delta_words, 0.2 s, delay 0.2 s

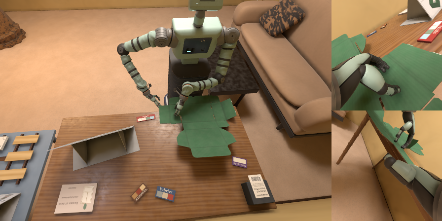R -76 1065 744, 15 98 -15, 68 -21 -70, 44, tips 51 68 52, 23 121 81, 3 128 87. L 90 987 630, -34 94 -3, 10 6 99, 49, tips 14 -8 105, 17 -70 106, 4 -70 105. Base. Camera 1769, 1 84 54, 100 -2 0

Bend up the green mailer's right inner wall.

R right 1 up 1 near 1 tipaway 0 close 1t500500500m500501498 L down 7 away 1 tipaway 0 close 1t498499500i500500500m500500500 B500500500
